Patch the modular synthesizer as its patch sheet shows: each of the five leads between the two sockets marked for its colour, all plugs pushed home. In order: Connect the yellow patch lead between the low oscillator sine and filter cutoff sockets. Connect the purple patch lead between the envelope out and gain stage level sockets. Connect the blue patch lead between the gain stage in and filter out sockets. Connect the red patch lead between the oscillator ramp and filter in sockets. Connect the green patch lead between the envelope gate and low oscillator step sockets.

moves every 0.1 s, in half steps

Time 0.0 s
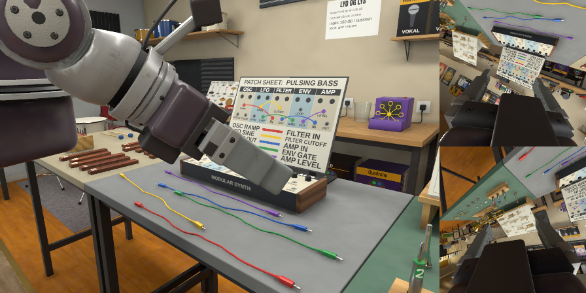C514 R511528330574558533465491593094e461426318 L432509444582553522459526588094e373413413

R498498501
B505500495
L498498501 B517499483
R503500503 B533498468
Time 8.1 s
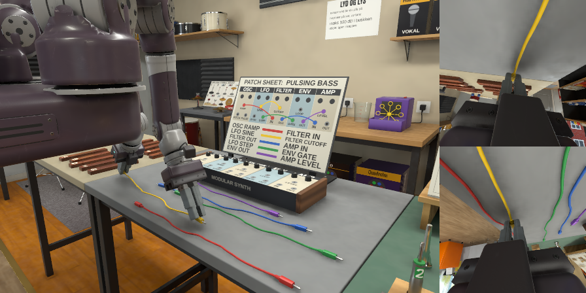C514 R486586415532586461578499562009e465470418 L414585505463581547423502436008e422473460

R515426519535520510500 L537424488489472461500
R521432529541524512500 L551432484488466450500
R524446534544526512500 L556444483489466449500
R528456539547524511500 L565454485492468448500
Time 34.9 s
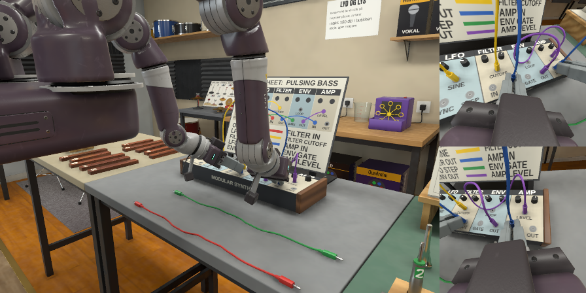C514 R540576445538556573589500454009e506476392 L516574466581551528532500405008e447480443

hold
R498504499 L497504498
R497496500 L498498499
hold
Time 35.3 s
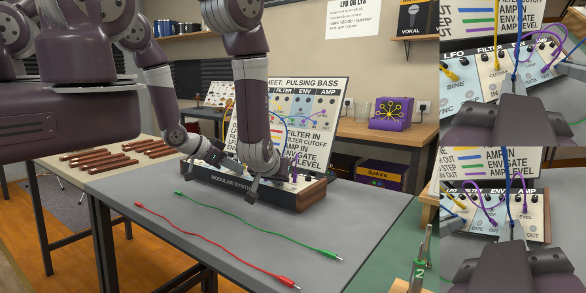C514 R540576445537558572589500454009e506475392 L517575467580553527532500405008e447480442

R497498500 L498500499
hold
hold
hold
R498500499500500500510 L498500499500500500510
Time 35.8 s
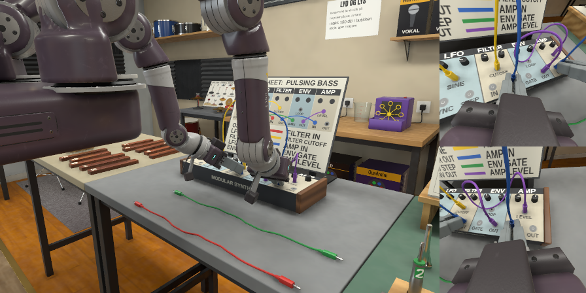C514 R540576445537558572589500454009e506475392 L517575467580553527532500405008e447480442

R498500499500500500507 L498500499500500500507
hold
hold
hold
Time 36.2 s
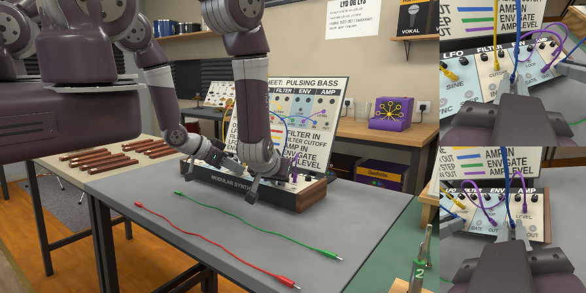C514 R540576445537558572589500454016e506475392 L517575467580553528532500405015e447480442

R490490487 L484492495
R480480467 L461482488
R473472441497498500500 L438472479499502502500
R468468417494494501500 L416468471499504504500
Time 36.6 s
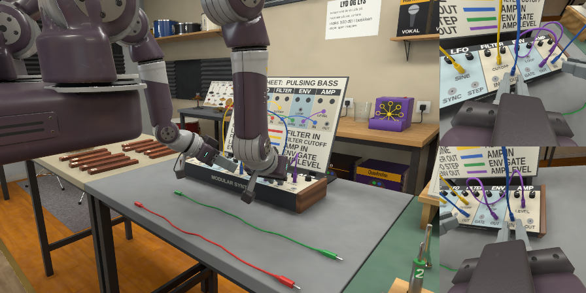C514 R537573438537559572589500455016e506470388 L509572464580554527532500405015e444474442

R469470403484486505500 L405470466498512516500
R473474395470476510516 L399476467497522530516
R475482395459468511500 L401484471495528542500
R480488398451464510500 L405490472496530548500
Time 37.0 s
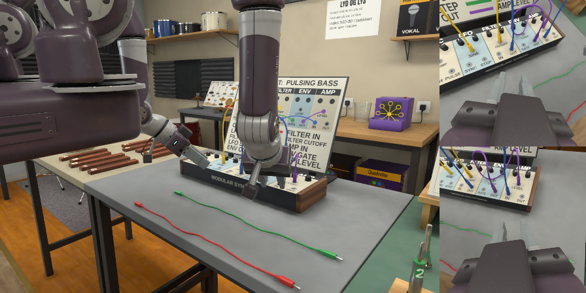C514 R531567415523574563595497470032e509456374 L488567457570570515518503402031e436459444

R485492402448462508500 L411494474499532550500
R488496407446464504500 L417498476501534551500
R493500411444464500500 L423500478504532551500
R495502415446462498500 L426502481508532552500
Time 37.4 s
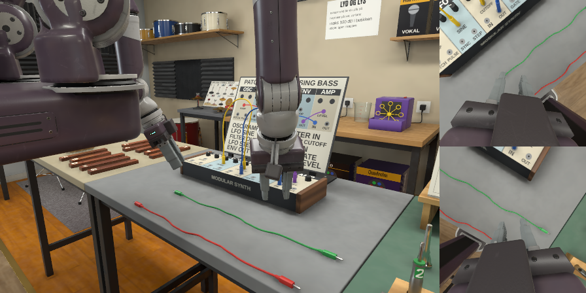C514 R529567395507594534600493499032e511445370 L470566452542591503492507401031e433446444

R496506421445464496500 L431508482510532553500
R496510426446464491500 L438510482511532551500
R496512431447464490500 L441512482512532550500
R496514434447464487500 L442516483515532549500
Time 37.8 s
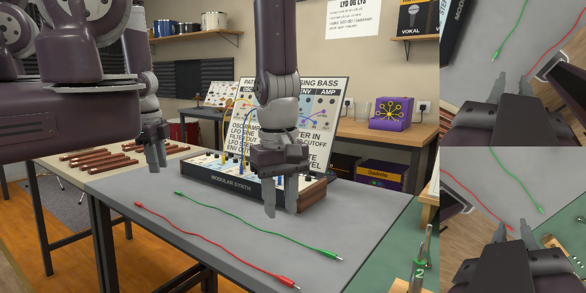C514 R529569379508600498596493529032e511443375 L457568448507600505466507406031e437444439

R496518436447462484500e479536537 L447520484518532549500e541530461
R499522443449462481500e493522525 L451524485520532549500e552542456
R498532450449462478500 L458534485522532547500
R497542458451462475500 L467542484524532544500
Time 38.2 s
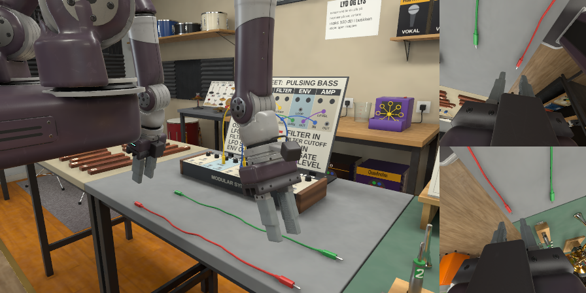C514 R528574367526591466583497556032e507453383 L446574445474594522443503418031e447453430

R495546471462470478500 L475546486520526536500
R492546484477480484500 L484548488512516520500
R493532492489490491500 L491534493505508509500
R496512499496496495500 L497514498
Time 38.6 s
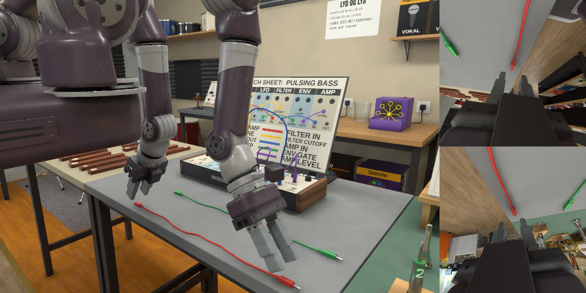C514 R528584362541579455573500568032e505469390 L443584442461585536432500427031e453467421

Re486504492
hold
R498498499
hold
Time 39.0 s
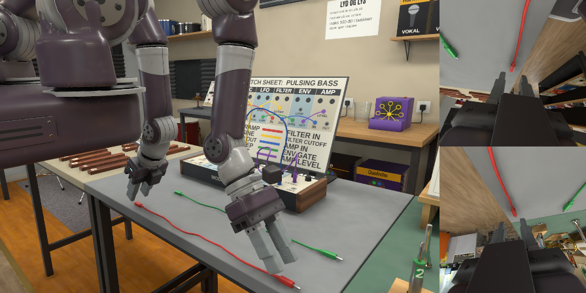C514 R527584362543579455573500569032e504469389 L443584442461585536432500427031e454468421

hold
R502510504500494500485 L499508502501502498485
R505520509500488500500 L499518504
R502524507500490500500 L499524504
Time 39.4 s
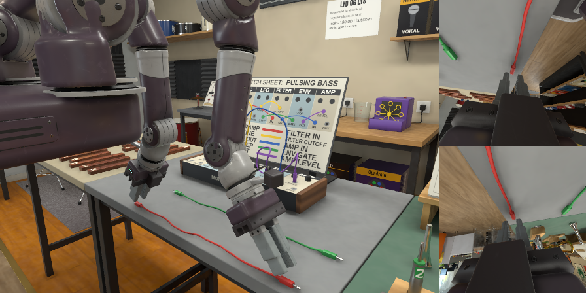C514 R528587363544579457570500572017e504472390 L443586443462585537431501427016e454470421

R499522502 L499524502
R498516499 L498516499
R498510499 L498510499
R497506500 L497506500
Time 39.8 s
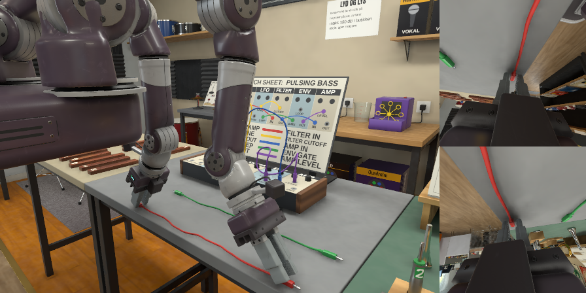C514 R529591364545579458568500573017e504476390 L444590443462585537431501427016e454474421

L497506500
R497502500
hold
hold
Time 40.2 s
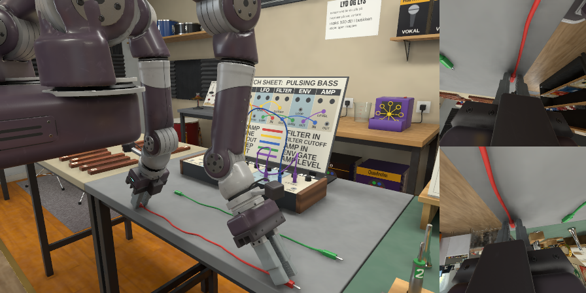C514 R529591364546578458568500573017e504477390 L444591443462585537431501427016e455474421

R497502500500500500483 L498500499500500500483
hold
hold
R495502496500500503500
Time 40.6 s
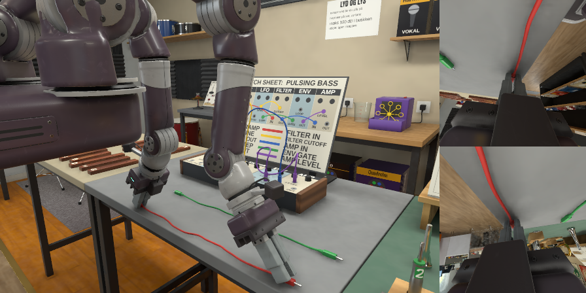C514 R529591364546578458568499573009e504477390 L444591443462585537431501428008e454474421

hold
hold
R493476502502502501500 L498476503497498498500
R491448511506506505500 L501448508493494492500
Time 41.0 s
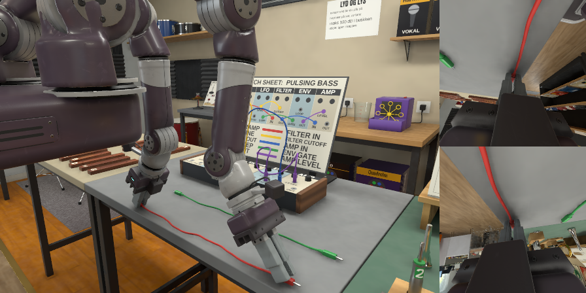C514 R529589364545579458568500573009e504474390 L444589443462585536431501427008e454472422

R486426535519516515500 L504428521489480479500
R479420557533528523500 L509422537483468464500
R476426577542534527500 L515428549480462454500
R473440590545534527500 L520442553481460452500
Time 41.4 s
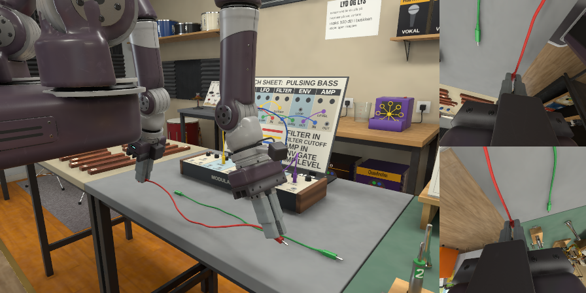C514 R525574375526592471580496560009e503452387 L446574450480596519449506414008e443451435

R474454599549534525500 L524454557485460451500
R472462605551534522500 L529462560489460449500
R471468609554534519500 L531468562490462447500
R470474614555534517500 L534474564492462448500
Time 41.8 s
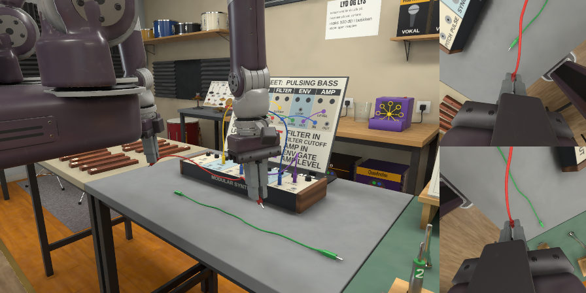C514 R519565398507600502593492535009e503440388 L453565464514599508480510403008e429442449

R469480618555534517500 L536480568495462448500
R470484621556534513500 L539484571499462446500
R473486623555532510500 L542488570500462447500
R474490624555532507500 L544492570502462448500
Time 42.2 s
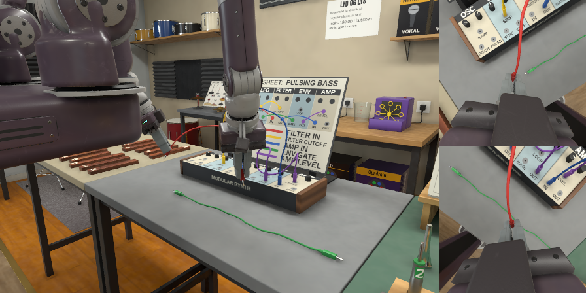C514 R512562424503592539599494508009e497442389 L461561479548587514512509401008e421445458

R478496622552530505500 L547498570505464451500
R482500621550530501500 L550502569507464452500
R485506617546528500500 L553508566509466456500
R487512614540524498500 L552514563509470462500
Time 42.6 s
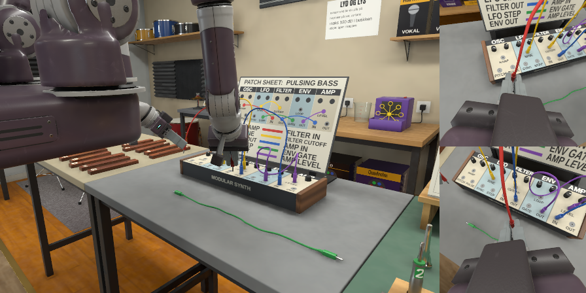C514 R508563450512573567599498484009e490454397 L472562495569564532540503408008e421458463

R493518611531520496500 L556522561509478472500
R496524606522514497500 L560528557506484482500
R501526580 L551528542505492491500
R504520551504502498500 L537524524
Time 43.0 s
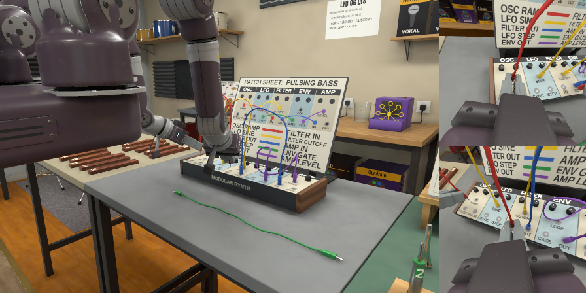C514 R507569473520561576597500474009e485468407 L484567508574551544551500414008e427472466

R502510524 L521514506500500500500
hold
hold
hold
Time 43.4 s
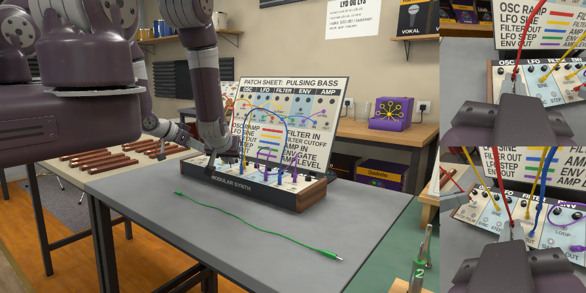C514 R507570476521561577597500474009e484470409 L487569509574551544551500414008e428474466

hold
hold
R501498498
R501498496
